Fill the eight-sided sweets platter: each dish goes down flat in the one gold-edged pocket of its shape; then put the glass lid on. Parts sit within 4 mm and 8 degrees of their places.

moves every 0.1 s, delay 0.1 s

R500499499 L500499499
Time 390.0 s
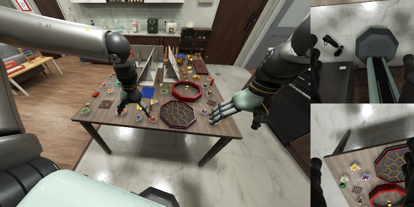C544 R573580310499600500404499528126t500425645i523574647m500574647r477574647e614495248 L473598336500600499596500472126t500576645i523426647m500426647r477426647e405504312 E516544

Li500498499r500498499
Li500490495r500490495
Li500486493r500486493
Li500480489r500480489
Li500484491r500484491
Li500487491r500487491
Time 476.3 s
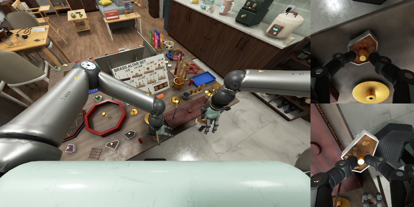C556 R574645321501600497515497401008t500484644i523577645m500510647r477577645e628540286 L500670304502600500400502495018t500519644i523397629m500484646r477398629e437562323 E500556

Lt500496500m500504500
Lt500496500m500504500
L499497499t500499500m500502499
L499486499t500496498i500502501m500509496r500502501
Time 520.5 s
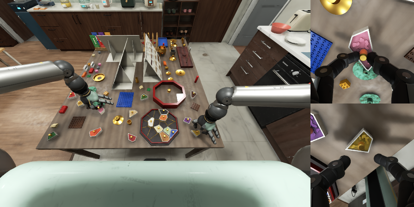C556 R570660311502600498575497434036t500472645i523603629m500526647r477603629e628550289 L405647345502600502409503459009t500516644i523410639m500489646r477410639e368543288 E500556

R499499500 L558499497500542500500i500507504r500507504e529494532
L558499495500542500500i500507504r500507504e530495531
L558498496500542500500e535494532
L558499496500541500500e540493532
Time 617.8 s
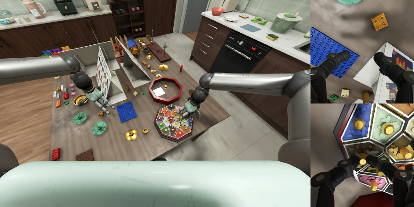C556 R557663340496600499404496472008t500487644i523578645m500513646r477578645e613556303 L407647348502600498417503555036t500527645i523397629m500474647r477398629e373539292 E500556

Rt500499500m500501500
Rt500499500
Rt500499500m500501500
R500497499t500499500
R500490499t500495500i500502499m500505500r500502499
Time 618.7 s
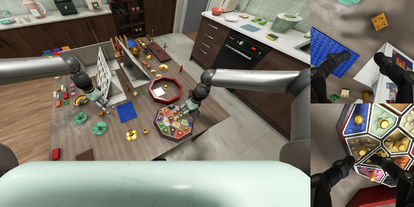C556 R556656342495600500404496473027t500477645i523587640m500522646r477588640e614552303 L407647348502600498417503555036t500527645i523397629m500474647r477398629e373539293 E500556

R474486545504503500500i500509493m500505500r500509493e467495525
R471492551505504500500i500508494e460497525
R471493551505504501500e460498524
R471493550505504501500i500502498e456499521
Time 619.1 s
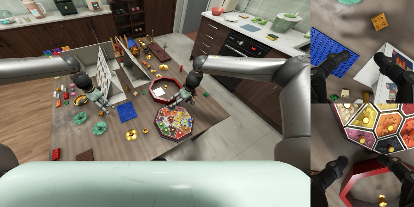C556 R546648360495600506403497476045t500468645i523600631m500531646r477601630e602549312 L407647348502600498417503555036t500527645i523397629m500474647r477398629e374539293 E500556

R473493549505504500500i500502498
R472492549505503500500
R472494549505503500500i500503497
R473494549506504500500
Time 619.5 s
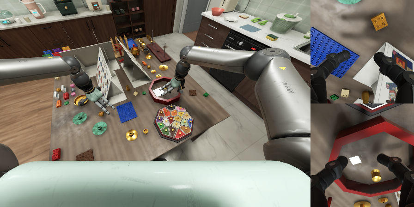C556 R533646382495599512402497482045t500468645i523600631m500531646r477602629e582549320 L407648348502600498417503555036t500527645i523397629m500474647r477398629e373539292 E500556

R475496546505504500500
R482504533504503500500e442511502
R489513519
R497511508
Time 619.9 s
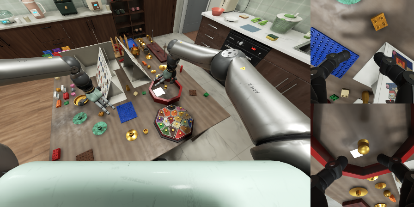C556 R522645401496598517401498487045t500468645i523600631m500531646r477602629e557552323 L407648348502600498417503555036t500527645i523397629m500474647r477398629e374539292 E500556

R501504501502500501500
hold
hold
hold
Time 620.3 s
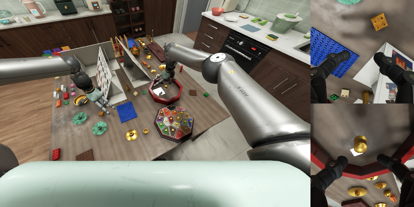C556 R521648404495598519401498487045t500468645i523600631m500531646r477602629e553555323 L407647348502600498417503555036t500527645i523397629m500474647r477398629e374539292 E500556

hold
R501499497
R502498496
R502498496
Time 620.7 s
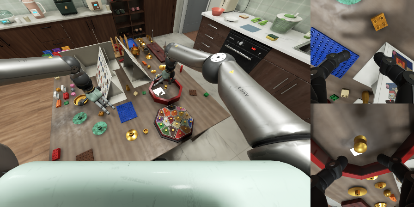C556 R521648403495598520401498487045t500468645i523600631m500531646r477602629e553555323 L407647348503600498417503555036t500527645i523397629m500474647r477398629e374539292 E500556

hold
hold
hold
R501504498
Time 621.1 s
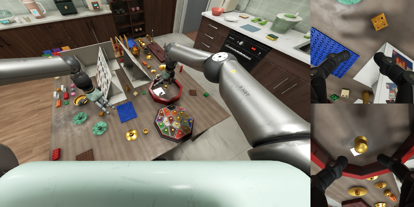C556 R521648403495598520401498487045t500468645i523600631m500531646r477602629e554555323 L407647348502600498417503555036t500527645i523397629m500474647r477398629e374539292 E500556

R501509499
R501513499
R502514500500500500500
R502515499
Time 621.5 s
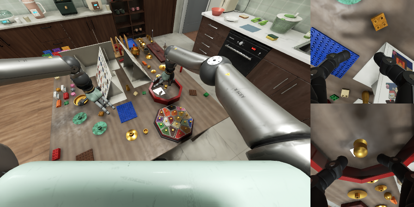C556 R521653404495598519401498487045t500468645i523600631m500531646r477602629e551557323 L407647348502600498417503555036t500527645i523397629m500474647r477398629e374539292 E500556

R501513498
R501509497
R501505497
hold
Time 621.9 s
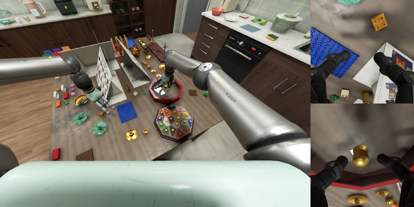C556 R521658404495598519401498487045t500468645i523600631m500531646r477602629e546563322 L407647348503600498417503555036t500527645i523397629m500474647r477398629e374539292 E500556

hold
hold
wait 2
R503498496
hold
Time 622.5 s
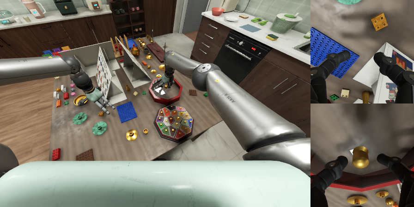C556 R521658404495598519401498487045t500468645i523600631m500531646r477602629e545563321 L407647348503600498417503555036t500527645i523397629m500474647r477398629e374539292 E500556

hold
hold
R501499496t500503500i500502498m500497500
R500499496t500505500m500495500
hold
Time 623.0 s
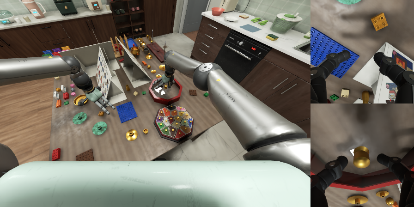C556 R521658404495598519401498487045t500468645i523600631m500531646r477602629e547563322 L407647348503600498417503555036t500527645i523397629m500474647r477398629e374539292 E500556

Rt500505500m500495500
Rt500505500m500496500
Rt500505500m500496500
Rt500505500m500496500
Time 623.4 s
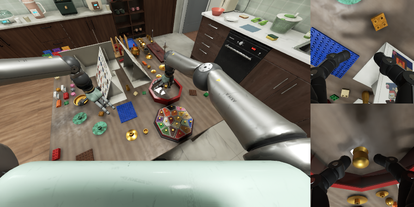C556 R521658404495598519401498487034t500473645i523600632m500525646r477602629e546563322 L407647348502600498417503555036t500527645i523397629m500474647r477398629e374539292 E500556

Rt500505500m500496500
Rt500499500m500496500
Rt500499500m500496500
Rm500496500
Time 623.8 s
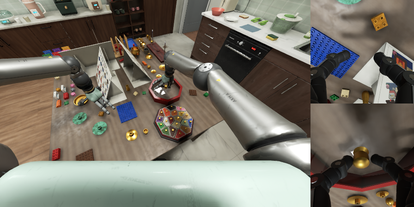C556 R521658404495598519401498487026t500477645i523600632m500521646r477602629e546563322 L407647348502600498417503555036t500527645i523397629m500474647r477398629e374539292 E500556

Rm500496500
Rm500496500
Rm500496500
Rt500506498m500493497
Rt500517494i500500499m500478490r500495504
Rt500526489i500497503m500466480r500494505
Rt500527488i500494505m500464478r500494505
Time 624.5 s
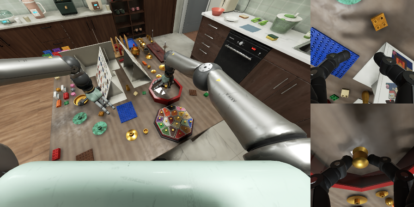C556 R521658404495598519401498487021t500477645i523599632m500515646r477602630e546563322 L407647348503600498417503555036t500527645i523397629m500474647r477398629e374539292 E500556

R502497496i500494504m500463478r500494505
R502493496i500494504r500494505
R502482497r500493505
R501470497i500493504r500493504
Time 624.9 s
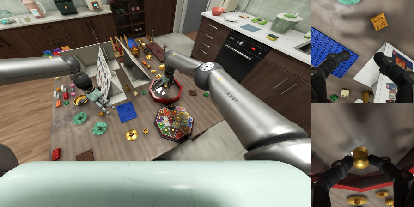C556 R521658403495598519401498487019t500478644i523592638m500515646r477594636e548562322 L407647348502600498417503556036t500527645i523397629m500474647r477398629e374539292 E500556

R501456497
R503449494i500493504r500495503
R505452482i500494503r500493504
R506462468
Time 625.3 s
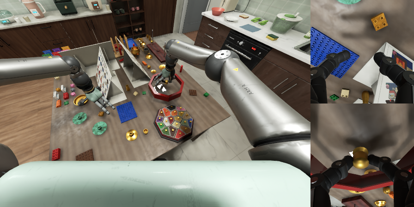C556 R521642403495598520401498487019t500478644i523585642m500515646r477587640e556551323 L407647348503600498417503555036t500527645i523397629m500474647r477398629e374539292 E500556

R508474456i500496502
R509485450i500496502r500497501
R509494447
R509500446r500498501
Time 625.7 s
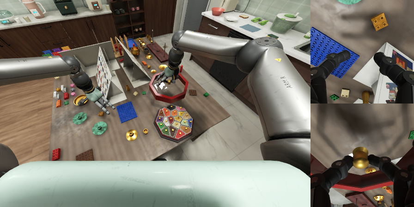C556 R524630387495598520401498487019t500478644i523580644m500515646r477581644e578543321 L407647348503600498417503555036t500527645i523397629m500474647r477398629e373539292 E500556

R509504445499500501500e532500489
R509504446e527496489
R509503446e524496489
R509504447e519492490
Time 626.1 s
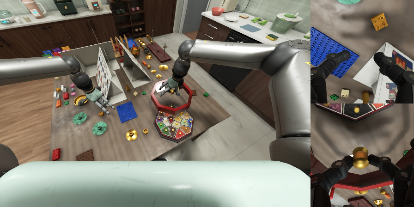C556 R527631364495598520401498487019t500478644i523578645m500515646r477579645e593542316 L407648348503600498417503555036t500527645i523397629m500474647r477398629e374539292 E500556

R509503447e517491490
R509505447e515497491
R509512451
R507519459
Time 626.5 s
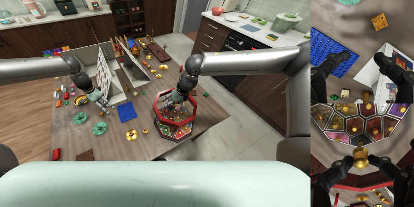C556 R531634342495598520401498487019t500478644i523578645m500515646r477579645e602539311 L407647348502600498417503555036t500527645i523397629m500474647r477398629e374539292 E500556

R505526474
R502527490
R501517498
hold
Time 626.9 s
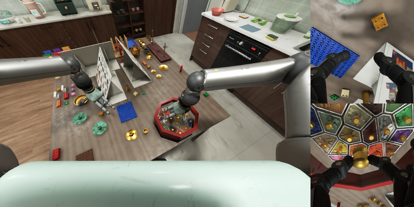C556 R533644330495598519401498487019t500478644i523578645m500515646r477579645e604547310 L407647348502600498417503555036t500527645i523397629m500474647r477398629e373539293 E500556

hold
hold
hold
hold
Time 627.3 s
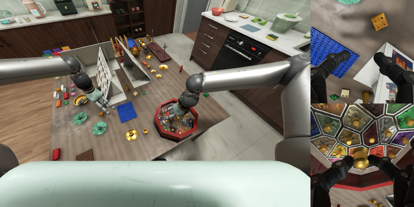C556 R533646330495598519401498487019t500478644i523578645m500515646r477579645e604548310 L407647348502600498417503555036t500527645i523397629m500474647r477398629e373539292 E500556

R499499501
R499499502
hold
hold
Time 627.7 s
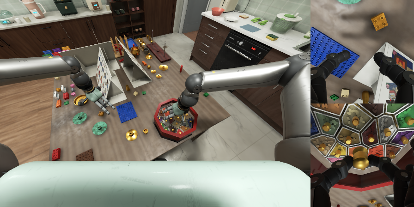C556 R533646331495598519401498487019t500478644i523578645m500515646r477579645e603548311 L407647348502600498417503555036t500527645i523397629m500474647r477398629e373539292 E500556

hold
R500502499499499501500
R500506499498499501500
R501508499
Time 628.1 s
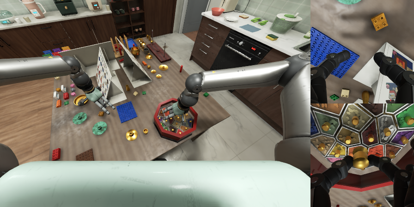C556 R532647331495598519401497487019t500478644i523578645m500515646r477579645e604548311 L407647348502600498417503555036t500527645i523397629m500474647r477398629e374539293 E500556

R501508498
R500507498
R500507499e497501502
R500507499e498501502
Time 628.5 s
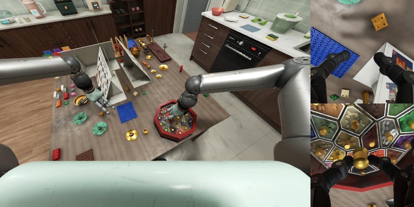C556 R532651331494598517401497486019t500478644i523578645m500515646r477579645e604551310 L407647348502600498417503555036t500527645i523397629m500474647r477398629e373539292 E500556

R501506499
R501505498
R501503499
R500500499
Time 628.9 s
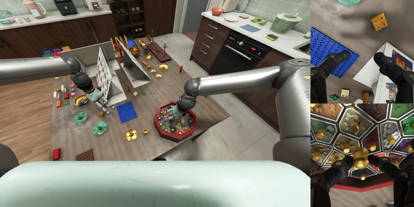C556 R533655331494598517401497486019t500478644i523578645m500515646r477579645e603552311 L407648348502600498417503555036t500527645i523397629m500474647r477398629e374539292 E500556

hold
hold
hold
R501501499t500513495m500480491
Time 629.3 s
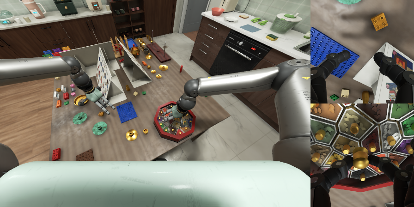C556 R532655331494598517401497486019t500478644i523578645m500515646r477579645e603553311 L407648348502600498417503555036t500527645i523397629m500474647r477398629e374539293 E500556

R501502499t500499500m500499500
Rm500501500
hold
Rt500500499
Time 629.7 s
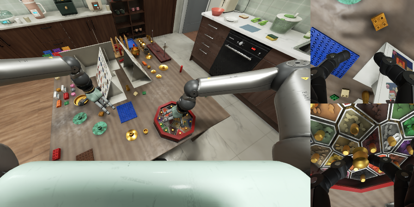C556 R532656331494598517401497486023t500476644i523578645m500517646r477579645e603553311 L407648348502600498417503555036t500527645i523397629m500474647r477398629e374539293 E500556

R500497499t500499500m500500499
R501488499t500495500i500502499m500504500r500502499
R504477499t500490501i500513493m500513500r500512493
R518471498499500500500t500489500i500517490m500514500r500514492
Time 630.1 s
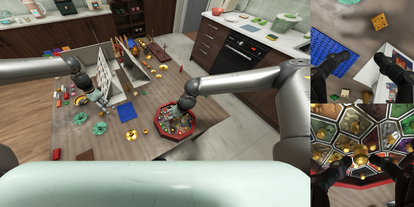C556 R533652331494598517401497486027t500474644i523579645m500519646r477580645e603552311 L407648348502600498417503555036t500527645i523397629m500474647r477398629e374539293 E500556

R535472497497500499500t500493500i500517489m500510500r500514492
R552483496495500499500t500497500i500512491r500513491
R562497496494500499500t500501500i500509493r500510492e542495462
R566505496494500499500i500506495e538499460
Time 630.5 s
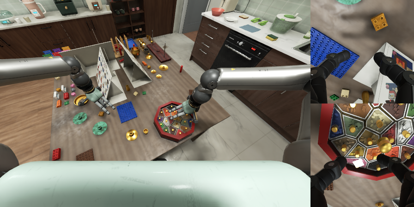C556 R550643330495599512401497486047t500466645i523597633m500531646r477597634e616546302 L407648348503600498417503555036t500527645i523397629m500474647r477398629e374539293 E500556

R565507496494500499500r500504496e534501460
R565507496494500499500
R562506495494500498500i500501499r500503498
R551505496495500498500
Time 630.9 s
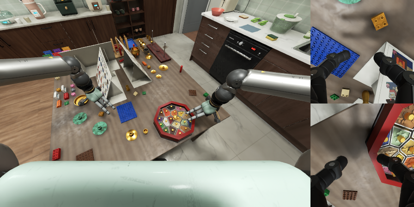C556 R578647329496600504401496486046t500467645i523602630m500531646r477599633e631546283 L407648348502600498417503555036t500527645i523397629m500474647r477398629e373539293 E500556

R538503498497500499500r500504496
R520502499
Rr500502498
R499499499
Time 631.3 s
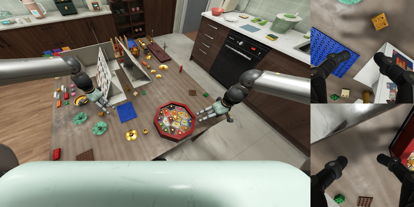C556 R591648328497600500401497486046t500467645i523602629m500531646r477602629e635547275 L407648348502600498417503555036t500527645i523397629m500474647r477398629e373539293 E500556

hold
hold
hold
hold
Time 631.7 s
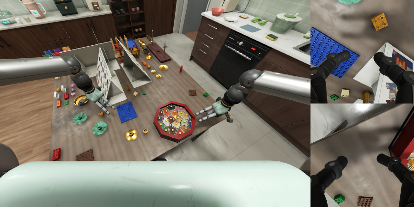C556 R591648328497600500401497486046t500467645i523602629m500531646r477603629e636547275 L407648348502600498417503555036t500527645i523397629m500474647r477398629e373539293 E500556

hold
hold
hold
hold
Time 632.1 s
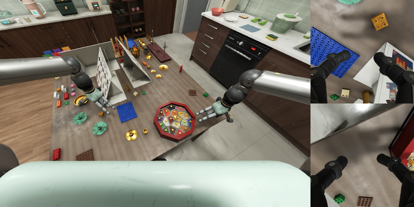C556 R591648328497600500401497486046t500467645i523602629m500531646r477603629e636547275 L407648348502600498417503555036t500527645i523397629m500474647r477398629e373539293 E500556

hold
hold
hold
hold
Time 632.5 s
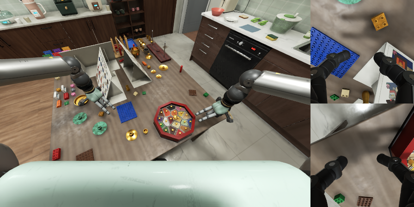C556 R591648328497600500401497486046t500467645i523602629m500531646r477603629e636547275 L407648348502600498417503555036t500527645i523397629m500474647r477398629e373539293 E500556

done
